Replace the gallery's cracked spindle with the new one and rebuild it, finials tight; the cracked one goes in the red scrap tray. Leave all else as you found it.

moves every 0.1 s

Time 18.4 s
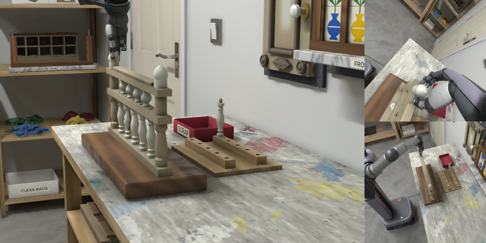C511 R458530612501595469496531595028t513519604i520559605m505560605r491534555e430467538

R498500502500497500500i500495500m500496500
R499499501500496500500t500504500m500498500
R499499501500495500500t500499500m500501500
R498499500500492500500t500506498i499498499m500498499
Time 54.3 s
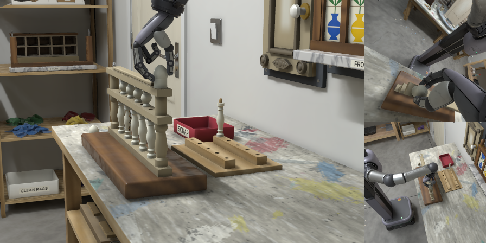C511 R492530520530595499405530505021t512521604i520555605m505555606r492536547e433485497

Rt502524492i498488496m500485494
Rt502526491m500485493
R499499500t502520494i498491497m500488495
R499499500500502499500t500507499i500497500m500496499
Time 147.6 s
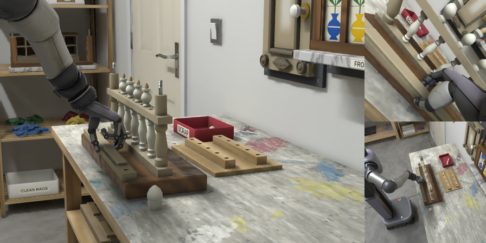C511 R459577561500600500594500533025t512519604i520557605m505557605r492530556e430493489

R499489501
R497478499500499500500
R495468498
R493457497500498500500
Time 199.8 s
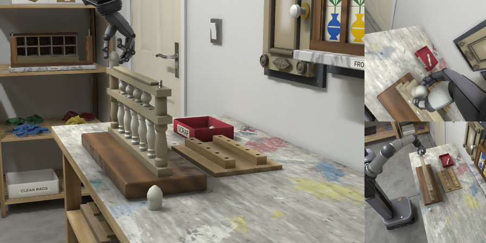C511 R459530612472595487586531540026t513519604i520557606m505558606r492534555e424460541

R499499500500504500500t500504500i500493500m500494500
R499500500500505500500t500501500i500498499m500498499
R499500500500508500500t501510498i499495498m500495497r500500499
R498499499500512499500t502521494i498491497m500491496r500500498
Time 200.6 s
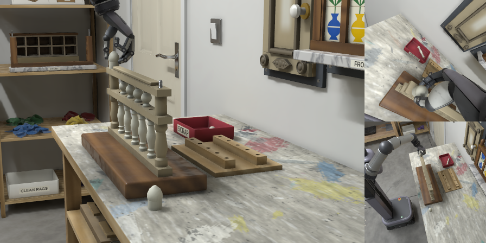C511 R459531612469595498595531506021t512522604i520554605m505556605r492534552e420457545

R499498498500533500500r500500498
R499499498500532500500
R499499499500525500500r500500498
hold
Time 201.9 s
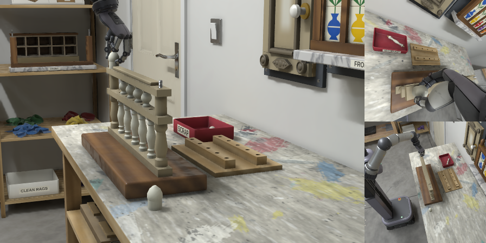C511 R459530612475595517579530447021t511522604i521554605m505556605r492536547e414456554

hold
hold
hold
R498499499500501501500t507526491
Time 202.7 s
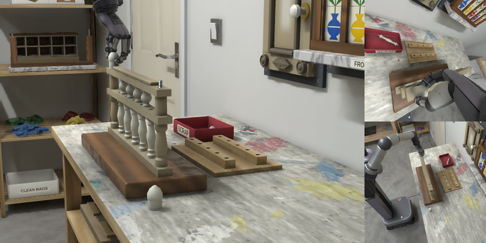C511 R459531612477595520572531438021t511522604i521554605m505556605r492536547e414456555

R497498499500530500500
R497498499500532500500
R497498499500524500500
hold
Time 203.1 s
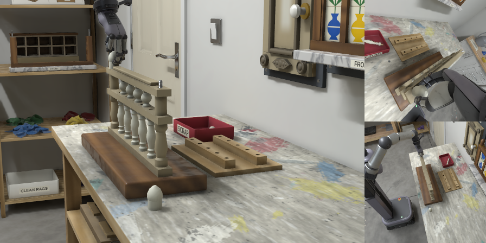C511 R459530612484595526550530419021t510522604i521554605m505556605r492536547e413458559

Rt508526490
hold
hold
hold
R497499500501511500500
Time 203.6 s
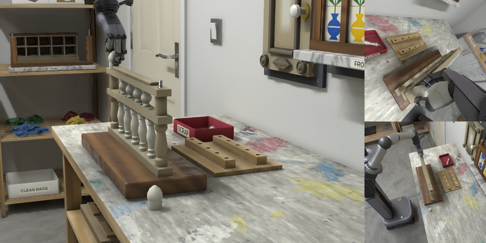C511 R459530611485595526548530417021t510522604i521554605m505556605r492536547e412458560

R497499499501522500500t509526490i497486496
R496499499501531500500e502507507
R496499500500532500500
R497499500500524501500
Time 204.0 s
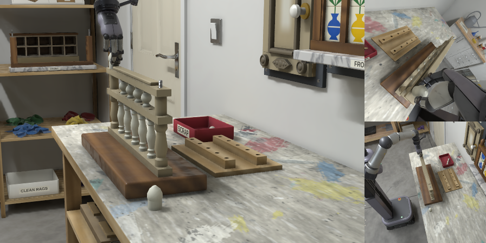C511 R458530611493595530525531408021t511522604i521554606m505556605r492536547e412459562

hold
Rt510527490i497485495
hold
hold
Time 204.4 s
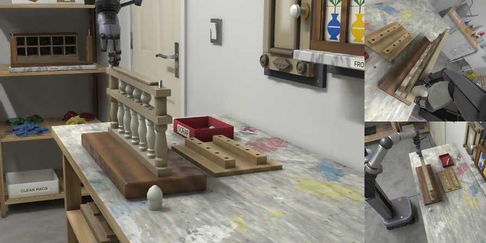C511 R458530611496595530514530406021t511522604i521554606m505556605r492536547e413461563

hold
hold
R498499500500512500500
R497499500500523500500
R497499500500531500500
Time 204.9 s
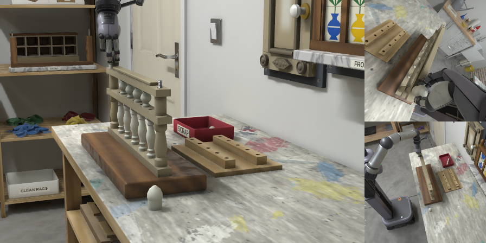C511 R458530611499595530505530405021t511522604i521554606m505556605r492536547e413461564

R497499500501532500500
R497499500501524500500
R498499500501515500500t511527489i496485494m500486495
hold
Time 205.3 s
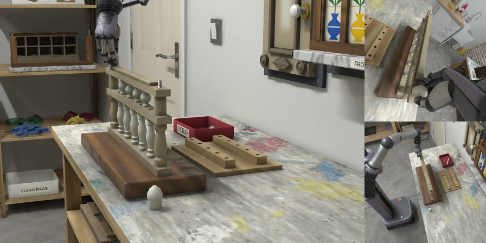C511 R458530611507595530478531407021t510521604i521553606m505556605r492536547e413463565

hold
hold
hold
R498499500500507500500t513528489
R498499501500513500500
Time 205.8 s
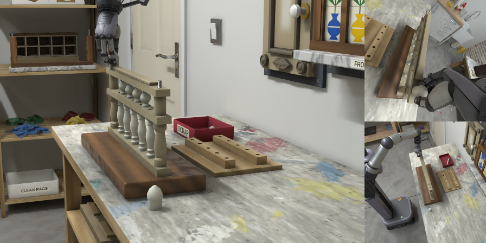C511 R458530611508595529476531408021t510521604i520554606m505556605r492536547e413463566

R498499501500518500500
R498499501501520500500
R498499501501515500500
hold
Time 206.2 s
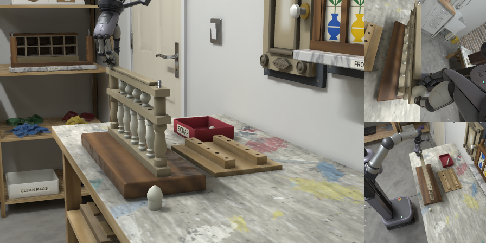C511 R458530611513595527460530414021t510521604i520554606m506556605r492536547e413464566

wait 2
Rt514528489
hold
Rt512522493i498488496m499489497
R498499500501500500500t504508499i499496499m500496499
R499499500501496500500t500499500i500501500m500501500e502498496
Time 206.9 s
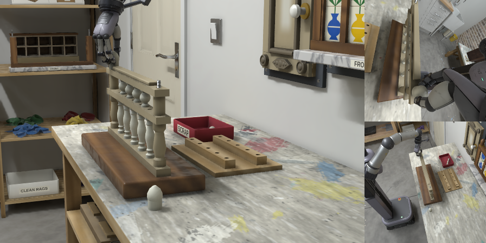C511 R458530611514595527458530415022t511520605i521554606m506556606r492536547e413465567

R499499500501486500500t500498500i499502500m500502500e501497495
R500499499500474500500t500497500i499503500m500504500
R501499499500461500500t500496500i500504500m500504500
R501499500500450500500t501495500i500510500m500507500r500499504
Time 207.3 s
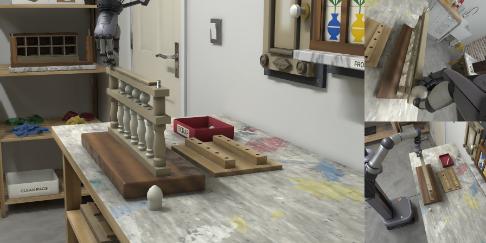C511 R458530611507595530478531407029t510517605i520557606m506560606r492536547e413463565

R502499500500443500500t502497500i500507500m500504500r500498505e498486486
R502499500500442500500t502499500r500498505
R501499500500457500500r500499504
R500499500500475500500i500499500r500500503
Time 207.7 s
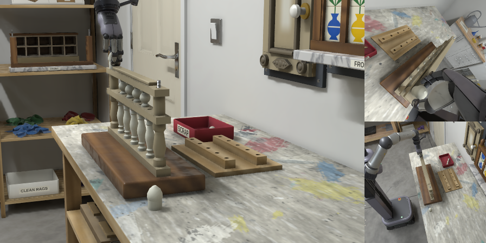C511 R458530611489595529533531411037t512514605i520564606m506564606r492533553e413459561

hold
hold
Rr500500501
hold
Rt500505500i500493500m500495500
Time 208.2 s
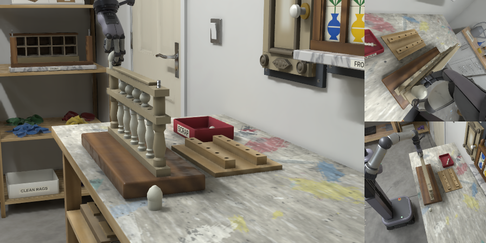C511 R458530611486595528541531414037t512514605i520563606m506564606r492534555e413458560

Rm500494500
R499499501500501499500t500505500i500492500m500494500
R499499501500502499500t500505500i500492500m500494500
Rt500499500i500496500m500494500
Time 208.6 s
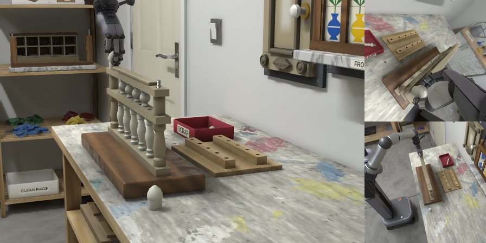C511 R458530612487595528540531414025t512519605i521556606m506557606r492534555e413458560

R499499500500502500500t500502500i499496499m500499500
R499499501500503500500t501512497i498492497m499495497r500500499
R499499501500507500500t502523493i498488495m499491495r500500497
R498499500500512500500t503529489i498484494m499487494
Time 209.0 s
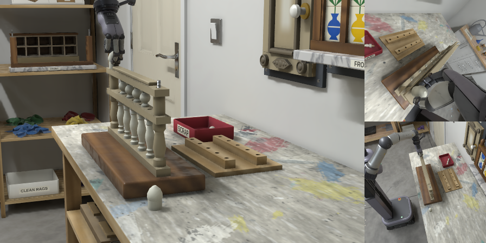C511 R458530612488595528537531413022t512520604i520554606m505555605r492534554e412459561

R498499500500520500500t504527490
R497499499500527500500t504523493i497487496m500489496r500500498
R497499500500533500500t505525491i497487495m499488495r500500498
R496499500500534500500t507527490i497486495m499487494r500500498e503509506
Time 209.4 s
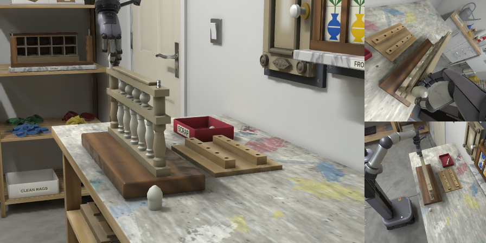C511 R459530612494595530519531407021t509521604i521553606m506556605r492534552e412460563

R496499500500526500500t509527490r500500498
Rt511526491m500486494r500500498
hold
Rt514525491r500501498
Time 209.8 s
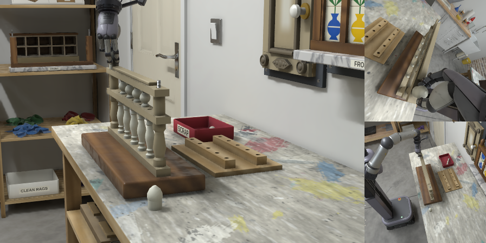C511 R458530612503595530494530405019t505522603i522552605m506556605r492534549e413462564

hold
Rt515526491i496486495
Rt512520494i497489496m499489496
Rt504507499i499496499m499496499
R498498500t500499500i500501500m500501500
Rt500498500i500502500m500502500
Rt500497500i499503500m500503500
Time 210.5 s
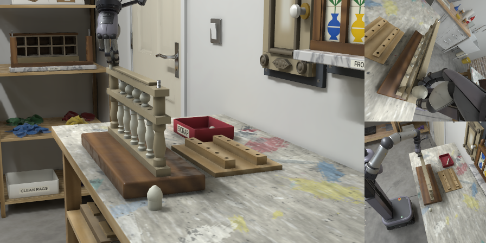C511 R458530612503595530493530405023t505520604i523554606m506558605r492535548e413462564

Rt500496500i499504500m500504500
Rt504491500i499514499m500510500r500499504
Rt506493501i498513499m500507500r500499505
Ri498508500m499504500r500499505
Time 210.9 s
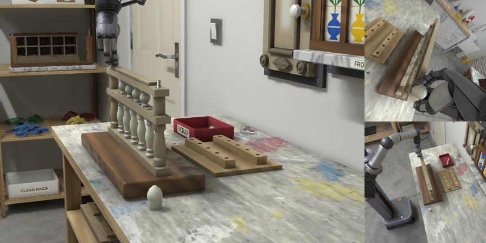C511 R458530612503595530493531405041t508513604i522566605m506566605r492534551e413462564

Rt504499500i499501500r500500504
Rt502500500
Ri500499500
R499497500t501500500r500500501
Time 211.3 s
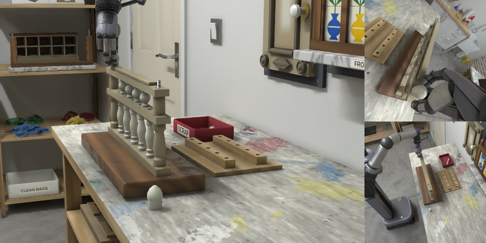C511 R458530612503595530493531405043t512512604i520567605m505567605r492534555e413462564

R499483499
R500469496500499500500
R504463483500493500500
R508466467500486500500
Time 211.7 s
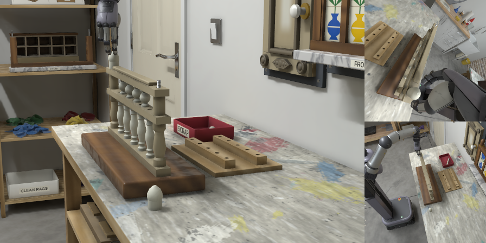C511 R459522609502595531496531405042t513512604i520567605m505567605r492534555e412460563

R512477449500479500500
R514488438500474500500e499471447
R516495433500471500500
R516498431500470500500
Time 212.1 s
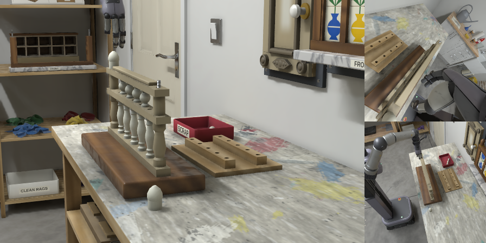C511 R464518590493595530522531408042t513512604i520567605m505567605r492534555e411451548

R516499431500470500500
R516500431500470500500e499490437
R516500431500470500500e499496436
R516500432500470500500e498501436
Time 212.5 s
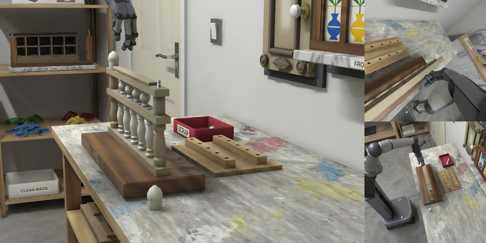C511 R469518568484595527551531420042t513512604i520567605m505567605r492534555e411446528

R516500432499470500500e496505437
R516500432499470500500e495510438
R516500432499470500500e494514439
R516500432499470500500e493519440
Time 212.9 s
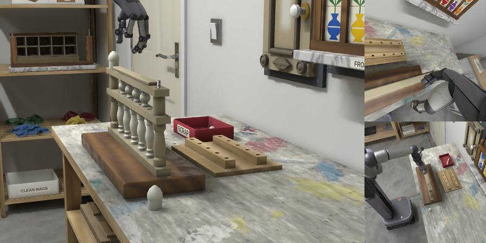C511 R475518546476595520574531441042t513512604i520567605m505567605r492534555e410449508

R516500432500470500500
R516500432500470500500
R516499432500469500500
R516500433499469499500e493534454
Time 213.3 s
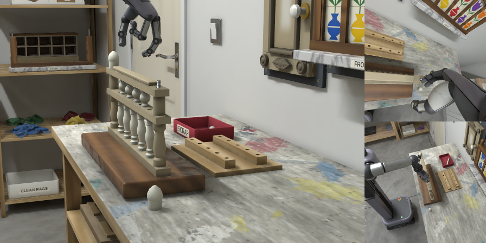C511 R481517524471595512589532468042t513512604i520567605m505567605r492534555e407457490

R517500433499469499500e495536458
R516502433499470500500e498537464
R516510435499470500500e501538470
R515522441499470500500
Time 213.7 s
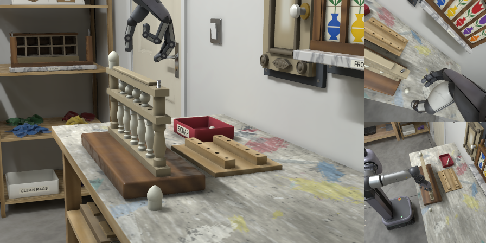C511 R486519503469595501595531499042t513512604i520567605m505567605r492534555e407468478

R511539457499473500500
R508554473499477500500
R505564488499481500500
R504569497500485499500
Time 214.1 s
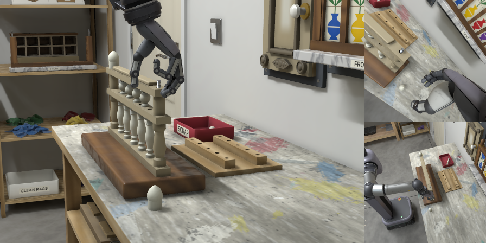C511 R489536493469595493592531522042t513512604i520567605m505567605r492534555e409478473

R503570501500486499500e512528496
R502571502500487499500e514527499
R502571503500487500500e515525503
R502568503500488500500
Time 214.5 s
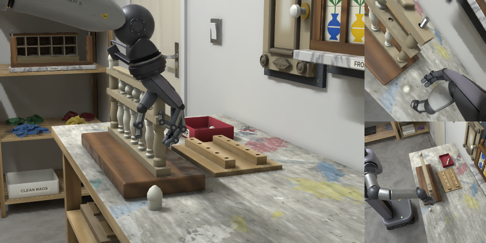C511 R490558493471595489588531536042t513512604i520567605m505567605r492534555e413487473

R501549502
R500528501500495499500
R499510501
hold
